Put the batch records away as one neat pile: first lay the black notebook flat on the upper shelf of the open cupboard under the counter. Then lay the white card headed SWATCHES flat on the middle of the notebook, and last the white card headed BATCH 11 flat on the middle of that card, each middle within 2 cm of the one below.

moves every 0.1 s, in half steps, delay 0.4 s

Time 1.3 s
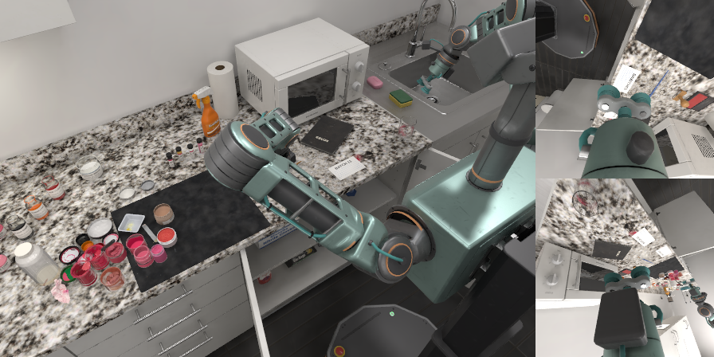C546 R624679520456590500504502400040e646585459 L501697433510598519434492574040e482604361

hold
L501498494498502504500
L499494475492508512500
L494484446484516525500e548450501
L487470416472522540500e579424497
L475458398467522546500e595418492
L469452397468518545500e597428486
L471458417474512536500e580446489
L480476453483504521500e548472496
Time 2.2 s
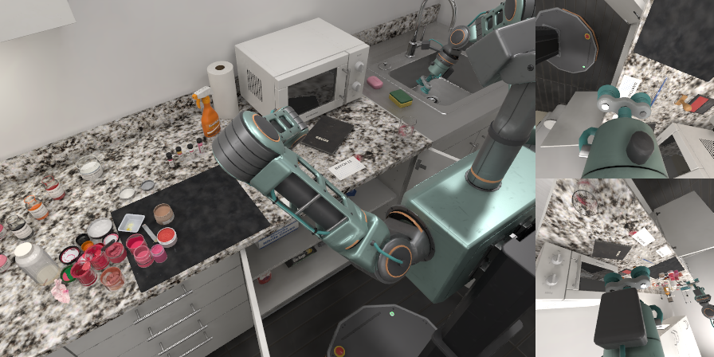C546 R624679520456590500504502400040e645585459 L500696427501599512439491579040e486599361

L491492482
hold
hold
hold
hold
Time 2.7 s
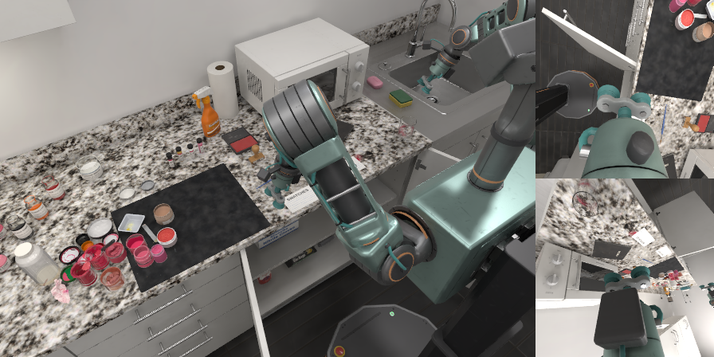C546 R624679520456590500504502400040e646585459 L494685404468594490454493588040e507583358

hold
R497500501500498500500
R492502507505492498500
R484502515511484496500e495502502
R476502522517476492500e498502504
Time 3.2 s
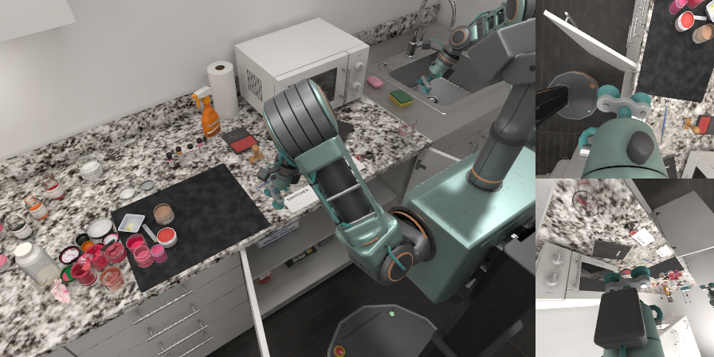C546 R624679520456590500504502400040e646586459 L493685404468594490453494588040e507583358

R466502530522468491500e493504506
R456502537529458490500e488506507
R443500541534450489500e487508509
R432494545537446487500e484508510
R422490547541440484500e482510509
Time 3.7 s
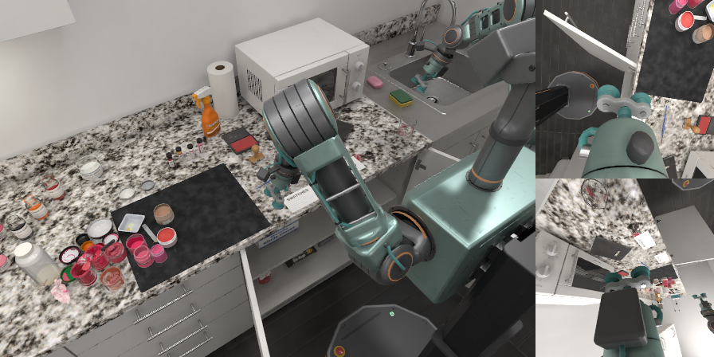C546 R620679524459591502519511402040e645586460 L493685404468594490453494588040e507583358

R414482546543436483500e482510509
R407474542545436484500e480510508
R401466537546434482500e480510508
R400458530546434482500e480512508
R402452524544438481500e480510508
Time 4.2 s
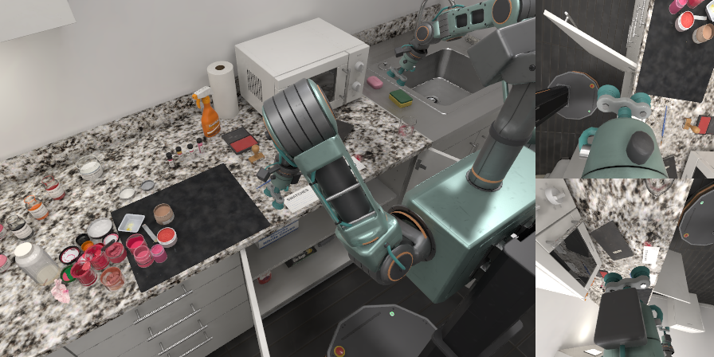C546 R604679535466593513561532428040e641589463 L493685405468594490453494588040e507583358

R406448515542442482500e481510507
R414446508540446481500e483510508
R424446502537450482500e486510507
R434446495532456484500e487508505
R446452492527462484500e487508505
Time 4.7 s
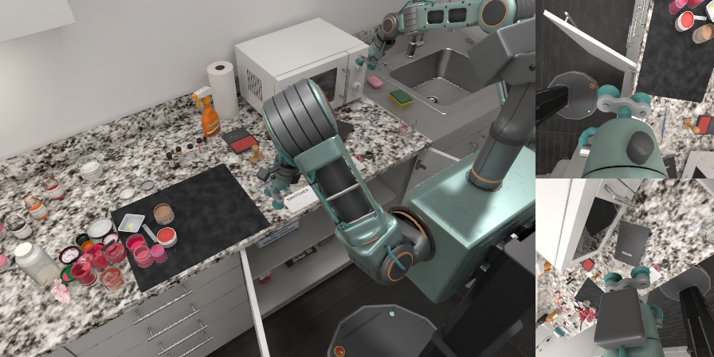C546 R575667545467589533594535500040e635592465 L493685405468594490453494588040e507582358

R455456492523468484500e488508506
R465462490519472487500e491506505
R476470491516478490500e495504502
R484476492511484492500e495504502
R489484495507488494500e495504502
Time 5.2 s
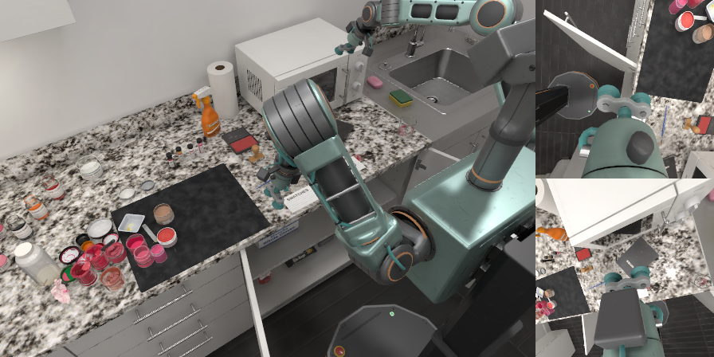C546 R558655545464583543589515544040e631594467 L493685404468594490453494588040e507583358

R493492497504494497500e497502501
hold
hold
L500500500
hold
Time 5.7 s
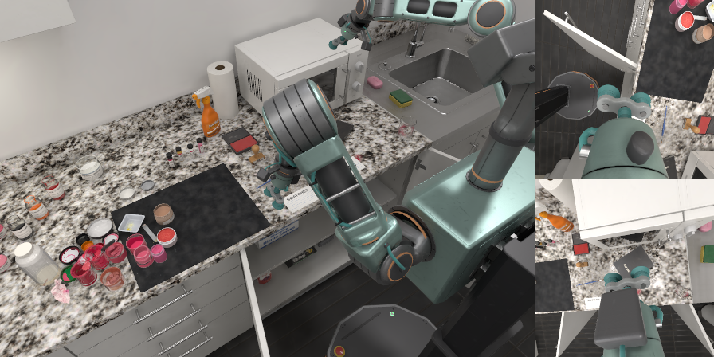C546 R551647543463580547579500562040e629596468 L493685404468594490453494588040e507583358

L500500500
R500504500 L500504500
R500512500e500512500 L500510500e502510501
R500518500e500520500 L500518500e503520499
R502524501e501528498 L500524500e501528498
R500530500e501532498 L500530500e501532498
R500538500e500538500 L500538500e502538501
R500542500e500540500 L500544500e499542502
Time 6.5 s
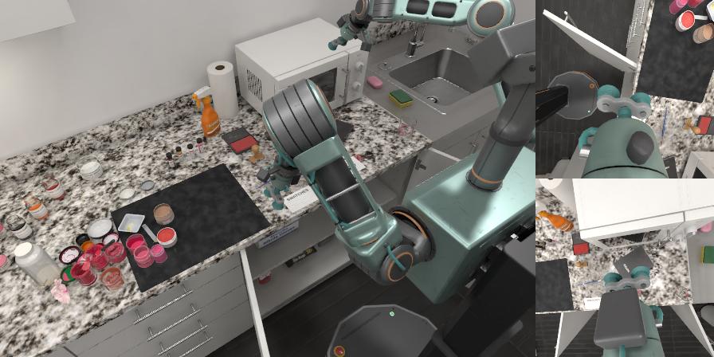C546 R551648542463580547579500562040e629597468 L493686404468594490453494588040e507583358

R500548500e501542503 L500548500e497544505
R500548500e501542503 L500548500e497542505
R500546500e501542503 L500544500e498542504
R501540498e500540500 L501540498e500540500
R501538498e500540500 L501538498e501540498
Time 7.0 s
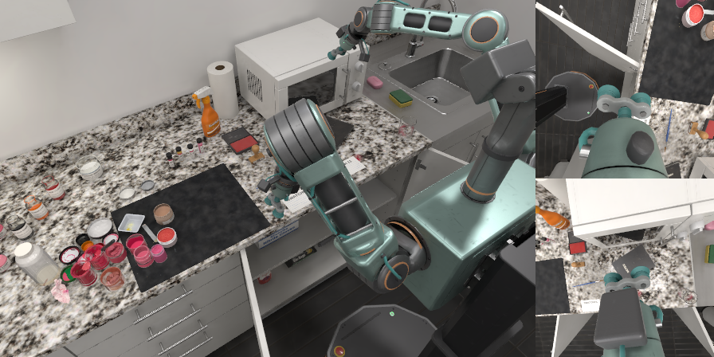C546 R551657543463580547579500562040e629606468 L493696405468594490453494588040e507593358

R501538498e500540500 L500538500e500540500
R500542500e500540500 L500540500e499540502
R500540500e498538499 L500540500e500540500
R500540500e500540500 L500540500e500540500
R500538500e500540500 L500538500e500540500
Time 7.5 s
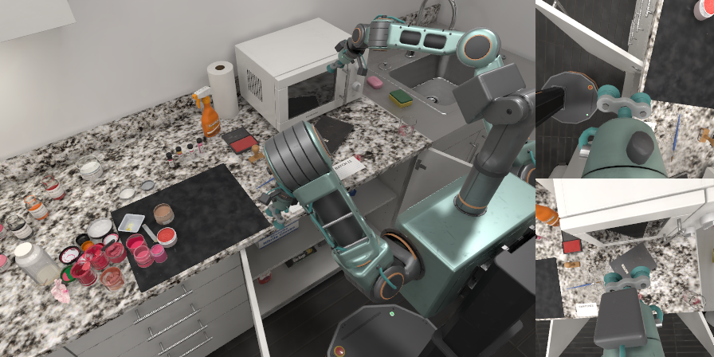C546 R551670542463580547579500562040e630618468 L493708404468594490453494588040e507604359

R500536500e500540500 L500538500e501540498
R500540500e500540500 L500540500e500542500
R500542500e500540500 L500540500e500540500
R500540500e500540500 L500540500e500540500
R500538500e500540500 L501538498e501540498
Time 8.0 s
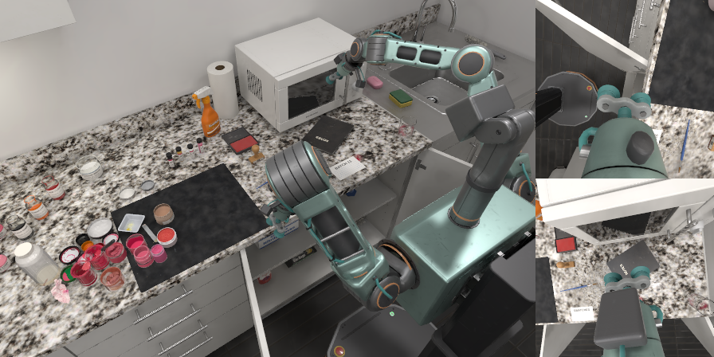C546 R551681542463580547579500562040e630629469 L493719405468594490453494588040e507615359

R501538498e500540500 L501538498e501540498
R501542498e500540500 L500542500e499540502
R500540500e500540500 L500542500e499540502
R499538502e500540500 L500538500e500540500
R500538500e500540500 L500536500e501538498
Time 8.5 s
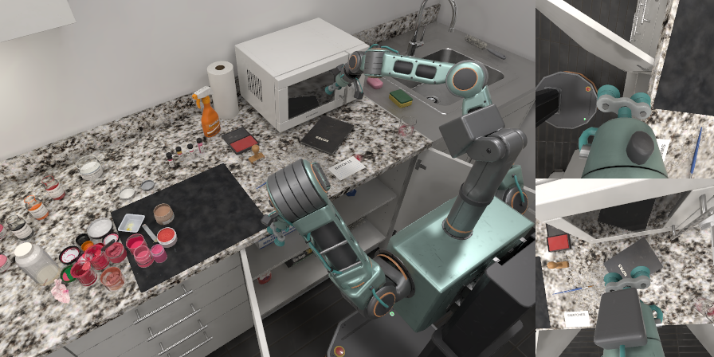C546 R551692543463580547579500562040e630640469 L493730404468594490453494588040e507626359

R501538498e501538498 L500536500e501538498
R501540498e500540500 L500540500e499540502
R500540500e500540500 L500540500e500540500
R499540502e500540500 L500540500e500540500
R500538500e500540500 L500538500e500540500
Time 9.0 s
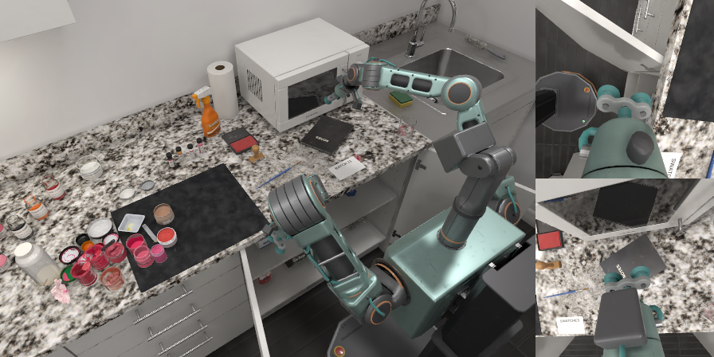C546 R551703543463580547579500562040e630651469 L493741405468594490453494588040e507637359

R501538498e500540500 L501538498e500540500
R500538500e500540500 L501538498e500540500
R500538500e500538500 L500538500e502540501
R500540500e500538500 L500540500e501540503
R500538500e501538498 L500538500e500540500
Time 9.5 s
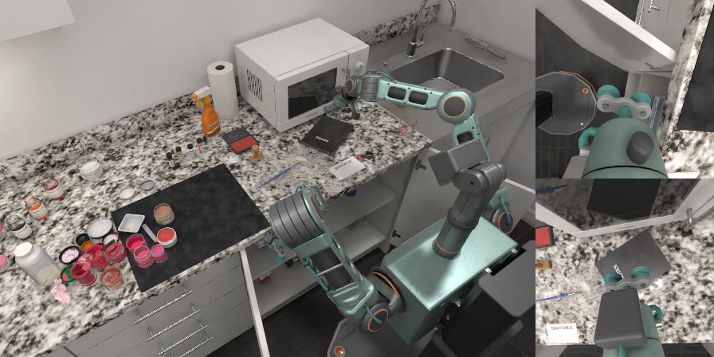C546 R551714542463580547579500562040e630662469 L493752405468594490453494588040e507648359

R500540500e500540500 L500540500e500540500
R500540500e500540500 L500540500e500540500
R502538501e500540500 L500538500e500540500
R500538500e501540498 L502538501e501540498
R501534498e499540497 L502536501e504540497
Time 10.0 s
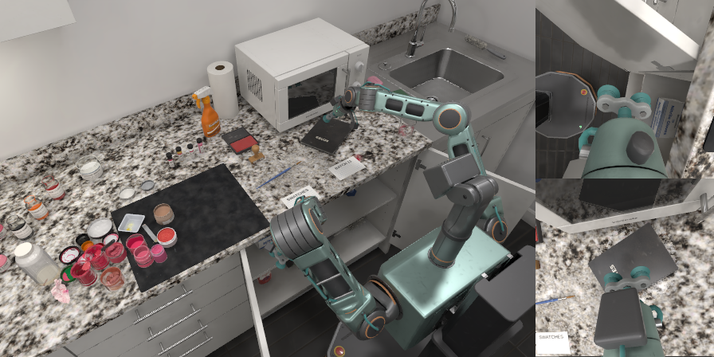C546 R551725542463580547579500562040e629672469 L493763404468594490453494588040e507659359

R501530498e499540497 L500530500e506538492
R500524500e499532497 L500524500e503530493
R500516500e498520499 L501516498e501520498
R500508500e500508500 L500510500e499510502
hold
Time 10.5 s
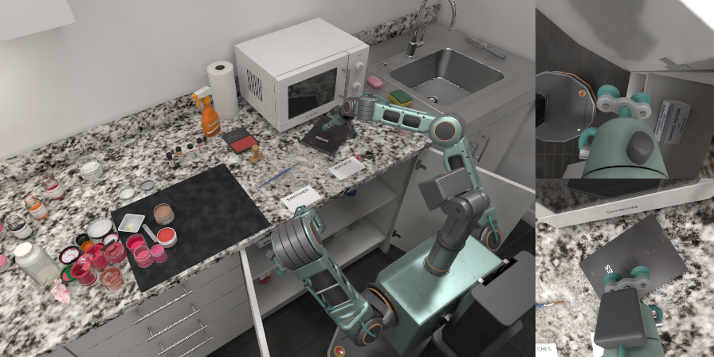C546 R551735542463580547579500562040e629684468 L493774405468594490453494588040e507670359

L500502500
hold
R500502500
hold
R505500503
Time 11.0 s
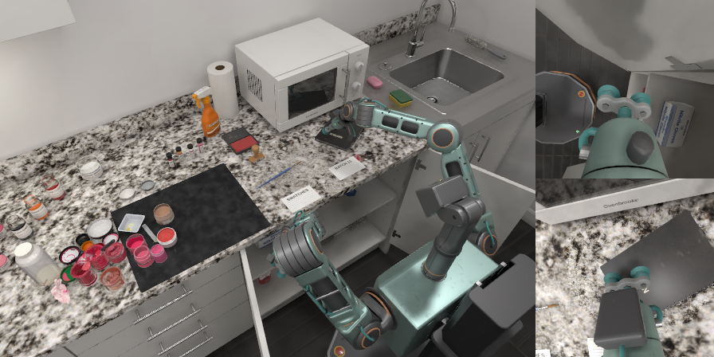C546 R551739542463580547579500562040e629688468 L493778405468594490453494588040e508675358

R523498508501500498500
R541496515502502496500
R559498521503502495500
R567502523503502493500
R555504519503502495500
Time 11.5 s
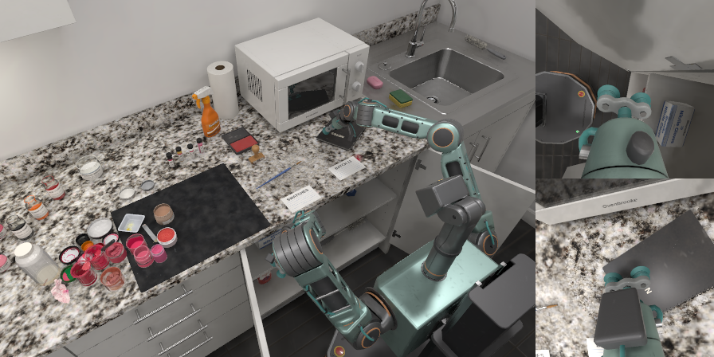C546 R551739543463580547579500562040e630688468 L493778405468594490453494588040e508675358

R536504513502502496500
R515504505501502498500
R504500502
hold
R500500500
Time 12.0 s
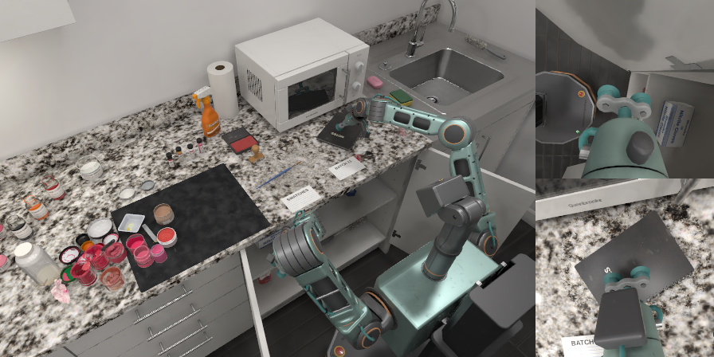C546 R566739548468581550580495560040e638686468 L493778405468594490453494588040e508675358

R500502500496500498460
R500504500486500491500
R502508501478500485500
R502510501475500484500
R502508501472500484500
R502508501472500484500
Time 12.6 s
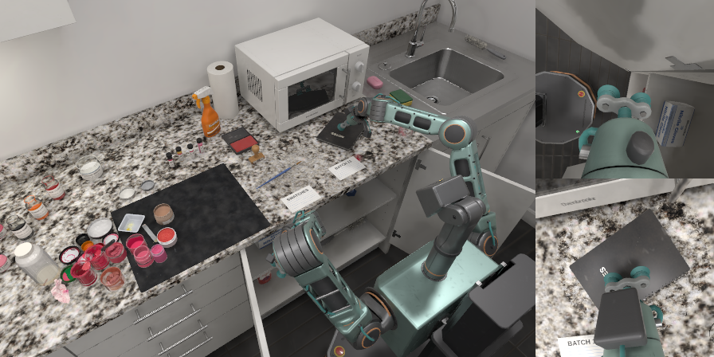C546 R568740549469582548580495560040e638686468 L493778405468594490453494588040e508675358

R502508501474500485500
R502510501474500485500
R500508500477498487500
R498510499486498491500
R501512498
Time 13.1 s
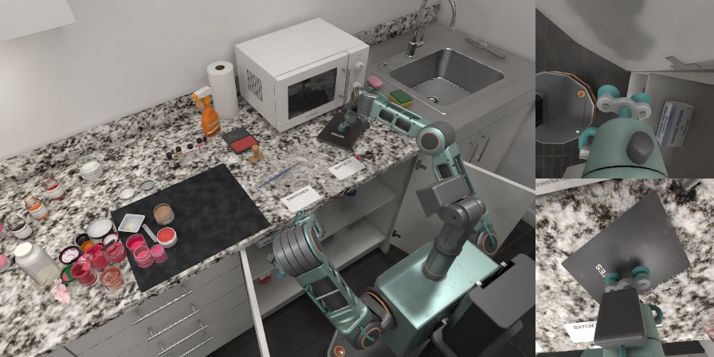C546 R568742549483595525579498561000e624693470 L493778405468594490453494588040e508675358

R501512498
R501510498
R500512500
R500510500
R500512500
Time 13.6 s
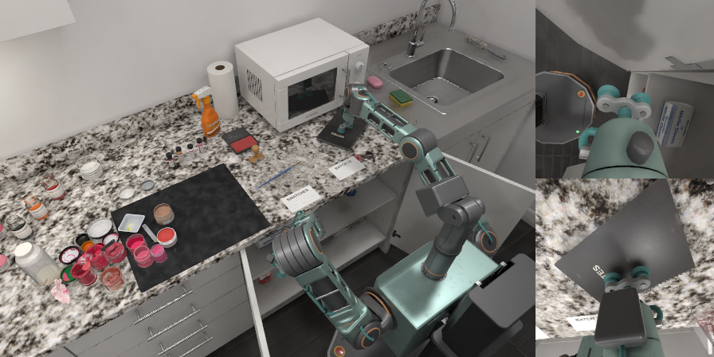C546 R568744549490599512579500562000e613703473 L493778405468594490453494588040e508675358

R500512500
R500512500
R500512500
R500512500
R500498500
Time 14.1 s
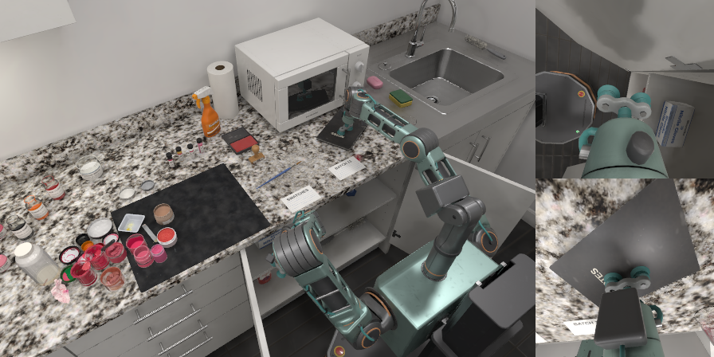C546 R568747549490599512579500561000e614702473 L493778405468594490453494588040e508675358

hold
hold
hold
hold
hold
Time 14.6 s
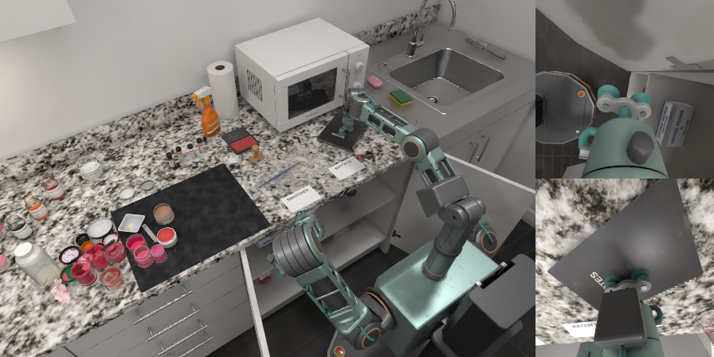C546 R568749549490599512579500561000e614702474 L493778405468594490453494588040e508675358

R498478486501502503500
R496458467505504504500
R499446437506506510500
R506444412507510514500
R515452399508512515500
R519466394508512515500
R520474392506510516500
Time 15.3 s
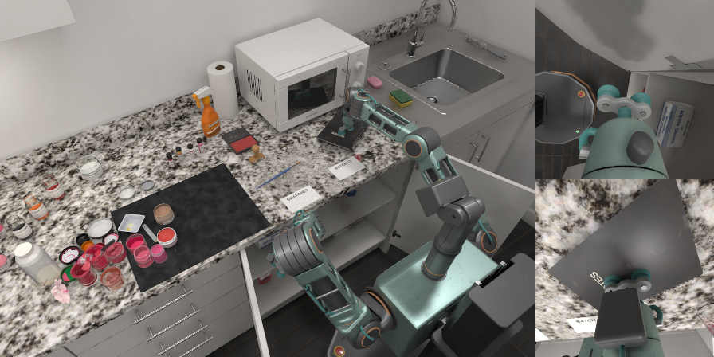C546 R568745546490599513580500560000e615698471 L493778405468594490453494588040e508675358

R522478393505510518500
R524482394505512518500
R525486392503512517500
R523490391502512519500e589500489
R523494391500512518500e581516512
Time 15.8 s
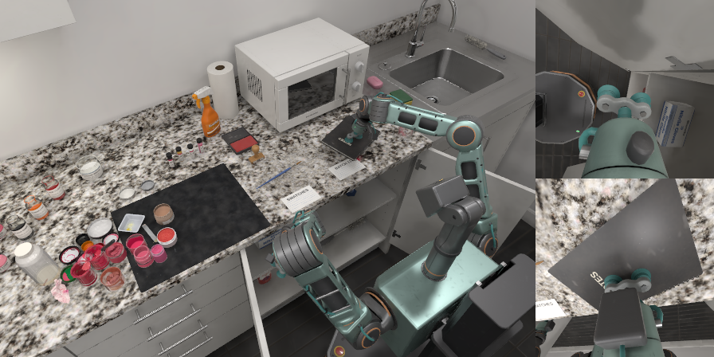C546 R571734519479595521585507552000e642679459 L493778405468594490453494588040e507675358

R525498392499512515500e566524525
R524500394498512514500e548528529
R522504393494510513500e531528532
R520510392492510512500e521520521
R518514400489510510500e510514516
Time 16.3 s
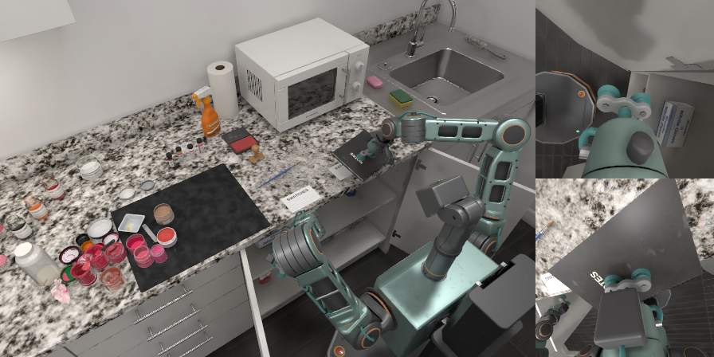C546 R578731488467590528588520543000e667676455 L493778404468594490453494588040e507675358

R516516410488508507500e502510514
R513518431489506504500e499504506
R509516449490504502500
R505508471
hold
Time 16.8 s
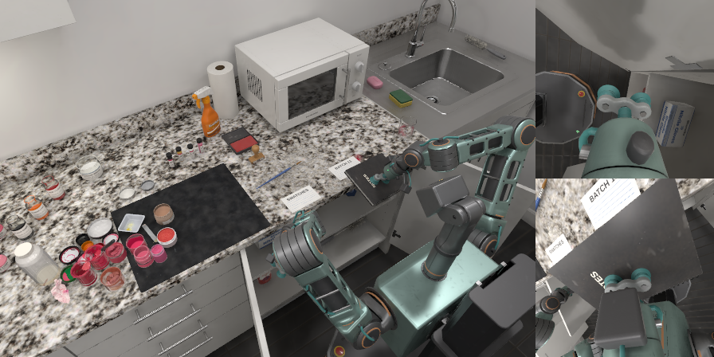C546 R584733460459587527589532532000e676682461 L493778405468594490453494588040e507675358

R498500499
hold
hold
R500498500502502501500
R500500500 L500502500
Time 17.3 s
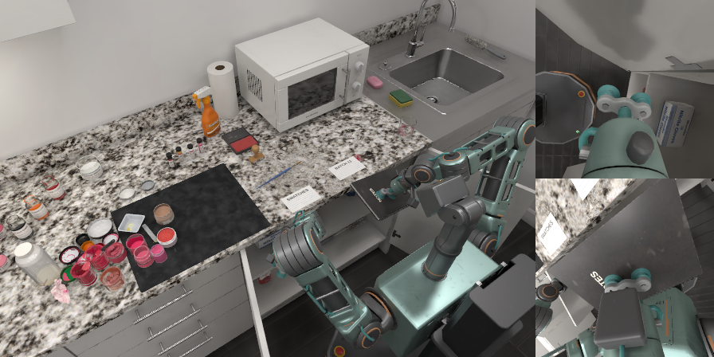C546 R587736448458588523589536527000e676683462 L493778405468594490453494588040e508675358

R500504500e501506498 L500506500e500506500
R500512500e501514498 L500512500e501514498
R500518500e501520498 L500520500e501520498
R500524500e501524498 L500526500e500526500
R500530500e502532496 L500534500e500534500
R500536500e502538496 L500540500e500540500
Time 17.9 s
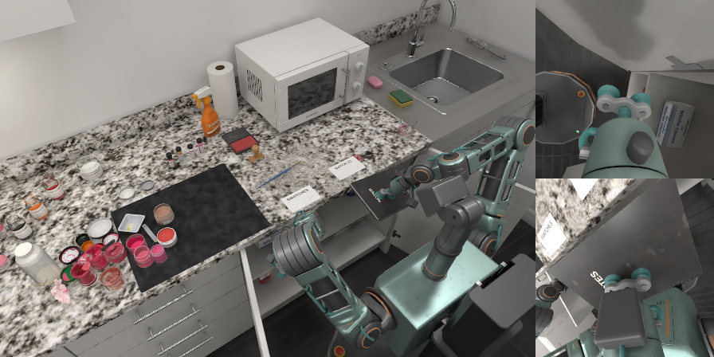C546 R586737448458588523589536527000e676683462 L493778405468594490453494588040e507676358

R501542498e501540498 L500544500e499542502
R501548498e497540501 L498550499e497544505
R500548500e497540501 L498550499e495544506
R500542500e501538498 L500544500e499542502
R500538500e502538496 L500538500e501540498
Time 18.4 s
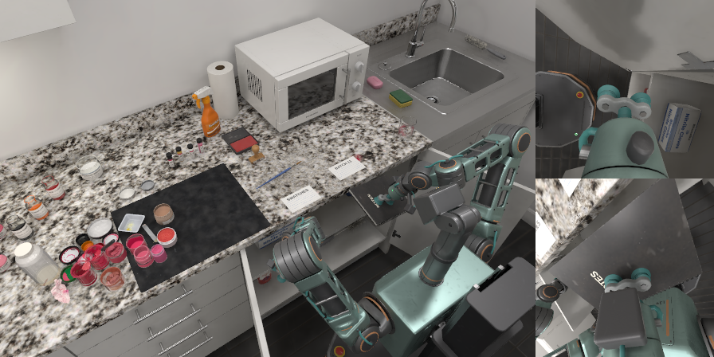C546 R586745448458588523589536527000e676692462 L493787405468594490453494588040e507684358

R500536500e500538496 L501536498e502540496
R500536500e500538496 L500540500e501540498
R500540500e499540497 L500542500e500542500
R500540500e501540498 L500542500e500542500
R501542498e501540498 L500542500e499542502
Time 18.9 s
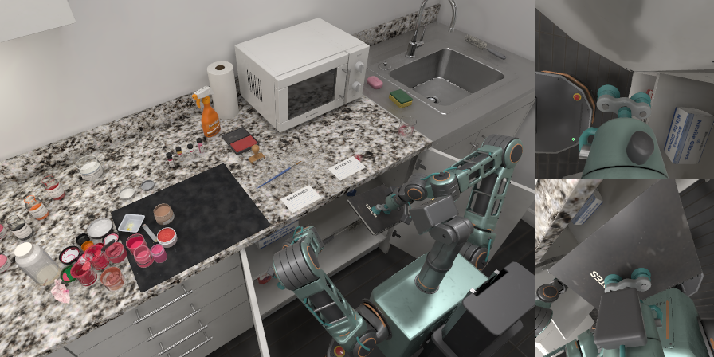C546 R586758448458588523589536527000e676703463 L493799405468594490453494588040e507696359

R501538498e499538497 L500540500e500540500
R500536500e500538496 L500538500e501540498
R500538500e500538496 L500542500e500542500
R500540500e499540497 L500542500e500542500
R500542500e499540497 L500542500e500542500
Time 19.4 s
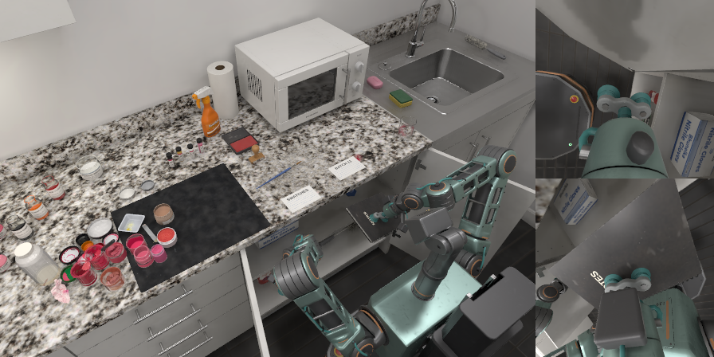C546 R586768448458588523589536527000e676715463 L493810405468594490453494588040e507707359

R500540500e501540498 L500540500e501542498
R501536498e502540496 L500540500e501540498
R501538498e501540498 L500542500e500542500
R500540500e499540497 L500542500e500542500
R500542500e499540497 L498542499e500542500
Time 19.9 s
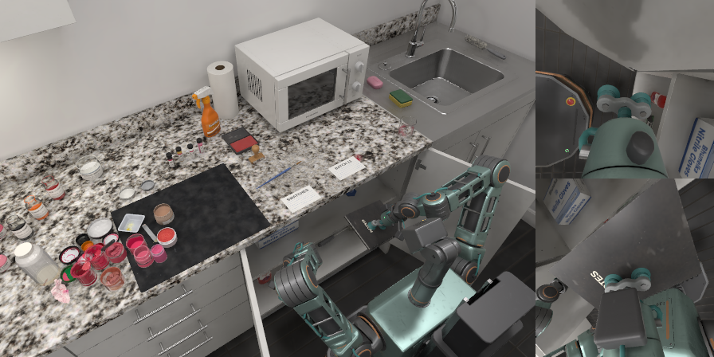C546 R586781448458588523589536527000e676726463 L493822405468594490453494588040e507719359

R500538500e502538496 L498540499e501540498
R500540500e502538496 L500542500e500540500
R500538500e502538496 L500540500e500540500
R500538500e499538497 L501540498e498540499
R501536498e499538497 L501538498e499540497
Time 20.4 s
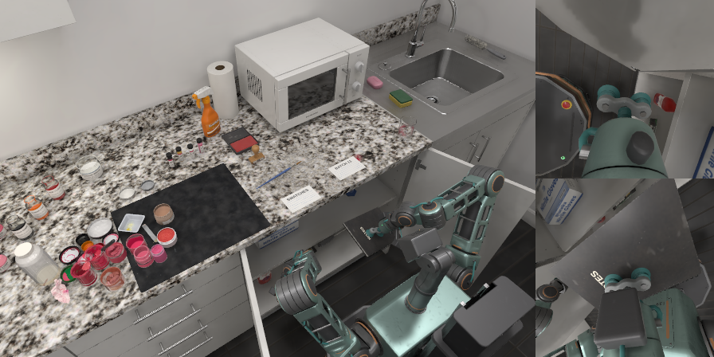C546 R586791448458588523589536527000e676738463 L493833405468594490453494588040e507730359

R500536500e499538497 L500538500e501540498
R500538500e502538496 L500538500e503540499
R500540500e501538498 L500542500e499540502
R500538500e501538498 L500540500e499540502
R500538500e501538498 L500540500e500540500
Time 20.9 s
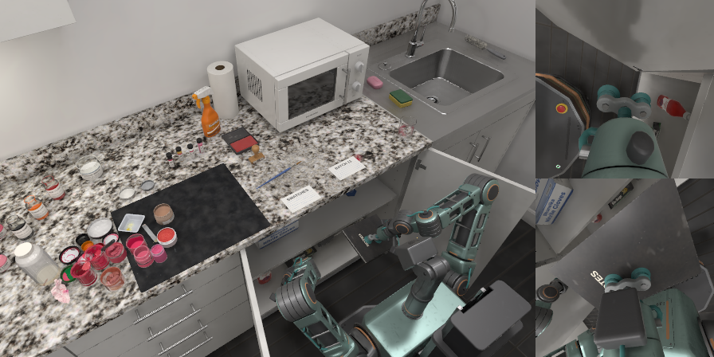C546 R586803448458588523589536527000e676749463 L493845404468594490453494588040e507741359

R501538498e501538498 L500540500e500540500
R501536498e502538496 L500538500e500540500
R500536500e502538496 L500538500e501540498
R500538500e502538496 L500540500e501540498
R500536500e502538496 L500538500e501540498
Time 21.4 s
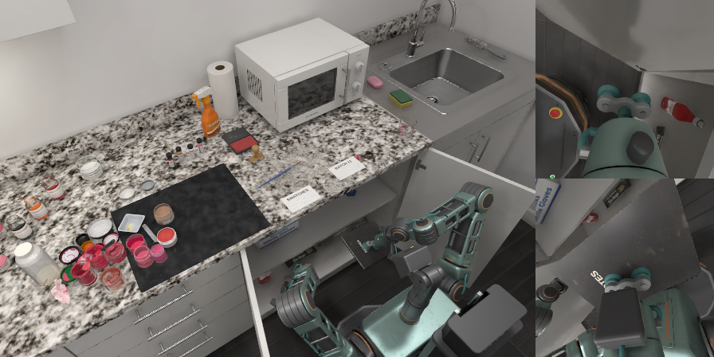C546 R586814448458588523589536527000e676760463 L493856405468594490453494588040e507752359

R500528500e503538495 L500530500e503538493
R500522500e503530495 L500524500e503530493
R500516500e500518496 L500518500e502520496
R500508500e498508499 L500510500e500510500
Re498502499
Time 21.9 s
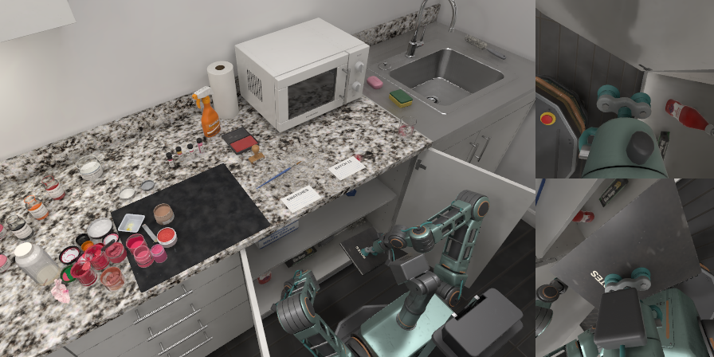C546 R586824448458588523589536527000e676771462 L493866405468594490453494588040e507763359

R501500498
hold
hold
R496506522505502498500
R491512547506502496500
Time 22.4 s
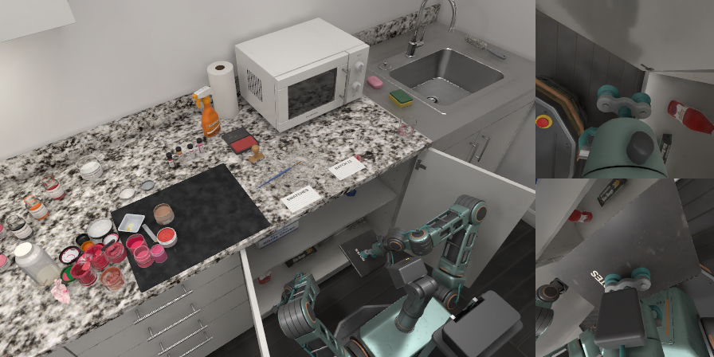C546 R586829448458588523589536527000e676776462 L493871405468594490453494588040e508768358

R481514568505502494500
R474516583504504491500
R467518588503504488500
R463516587502502486500
R459512587501502485500e436504518
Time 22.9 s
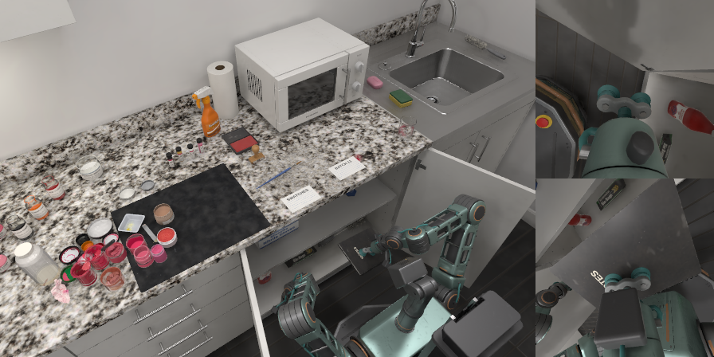C546 R585830453460588524590534527000e675777463 L493871405468594490453494588040e508768358

R453512584498504486500e429498506
R452512583496504485500e423490490
R450508582499502484500e413492488
R448508582499502484500
R449510580496502485500e395504483
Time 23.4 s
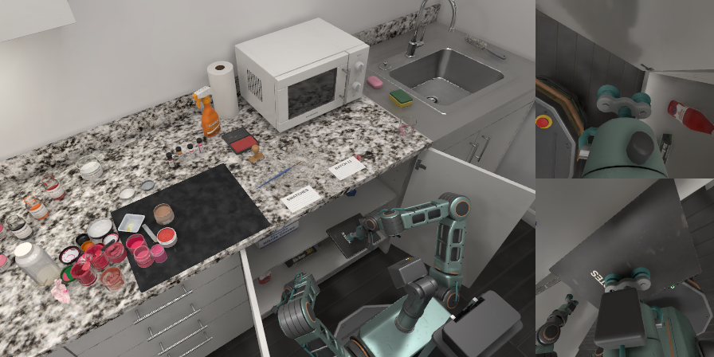C546 R576835476471593524594522526000e662778469 L493871405468594490453494588040e508768358

R451510574496502485500e393508474
R457508568498500486500e394518476
R465508554501500489500e409522481
R473508538501500494500
R484502519502500496500
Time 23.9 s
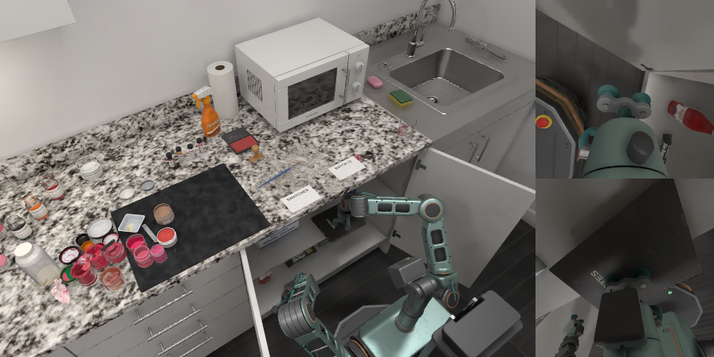C546 R562839499487597518597509523000e637778466 L493871405468594490453494588040e508768358

R495498506
hold
hold
R500498500
R500502500
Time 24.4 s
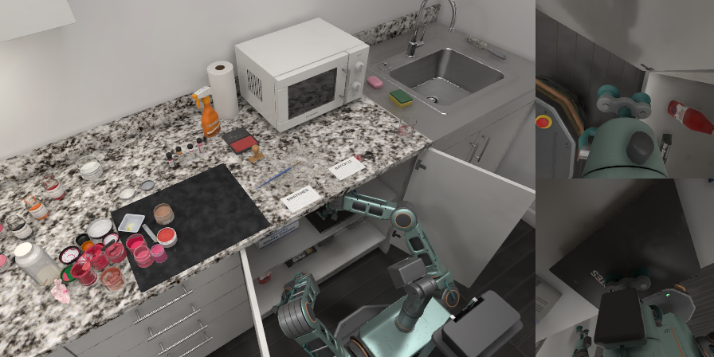C546 R554841511496599515597500523000e616783462 L493871405468594490453494588040e508768358

R503506499
R503508499
R500508500
R497508501
R500508500
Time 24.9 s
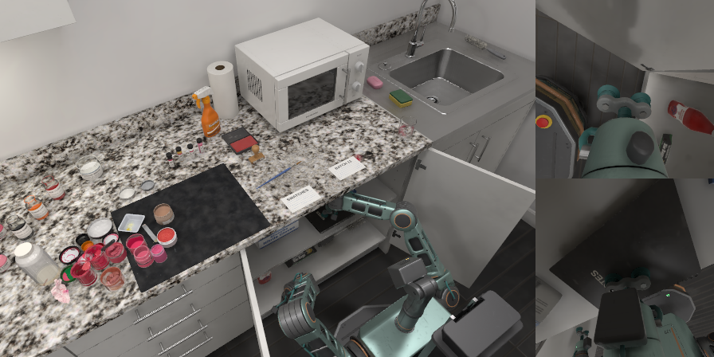C546 R554842512496599516597500522000e616783462 L493871405468594490453494588040e507768358

R500508500
R500510500
R500498500
hold
hold
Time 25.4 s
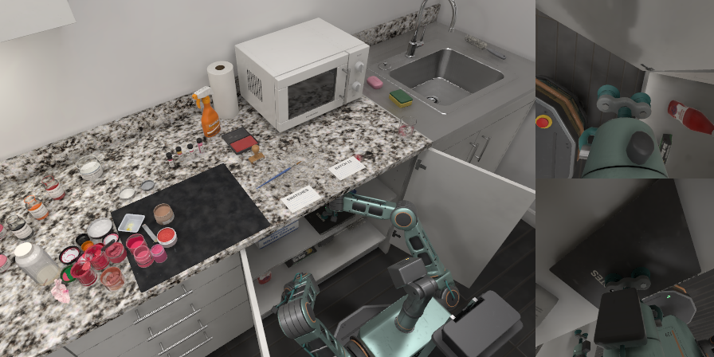C546 R554844511496599516597500523000e617784463 L493871405468594490453494588040e507768358

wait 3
R499500502500500500530
hold
R500500500
hold
hold
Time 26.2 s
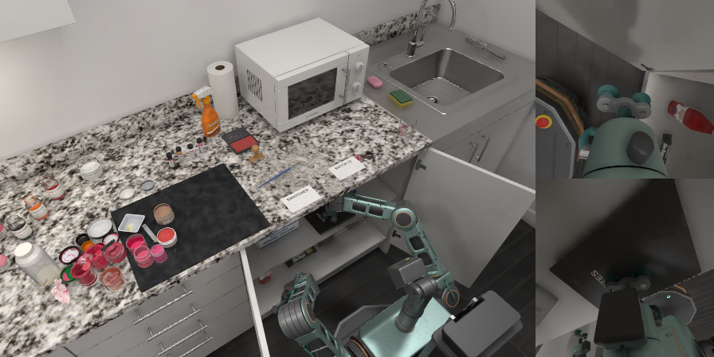C546 R554844511497599516597500523000e617784463 L493871405468594490453494588040e508768358

hold
R502494496499500502500
R502480490500498504500
R505472476506494512500
R510476456511488519500
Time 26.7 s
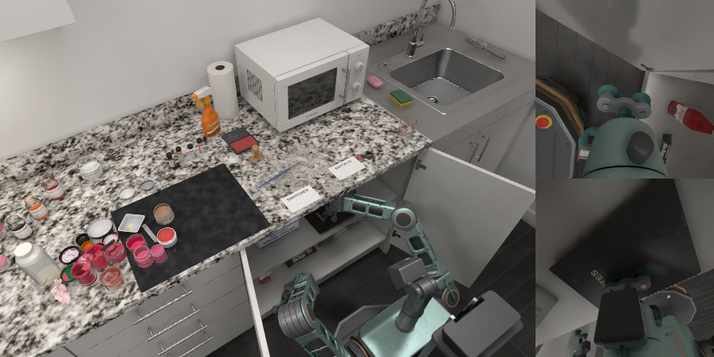C546 R554844511497599516597500523040e617784463 L493871405468594490453494588040e508768358

R518480440515484525500
R520484430517480526500
R522486420516476523500
R527482411516474518500
R531476406514470513500
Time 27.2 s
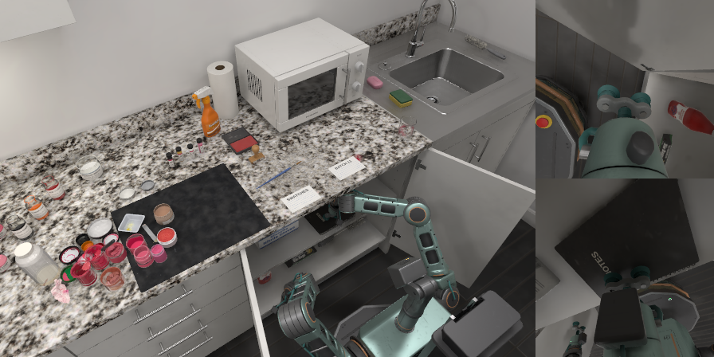C546 R555840506488597520596507527040e627780464 L493871405468594490453494588040e507768358

R535472404514468509500e570488482
R536472406513470506500
R534474414512474503500
R528478427509476500500e538492480
R520482443505480498500e523502498
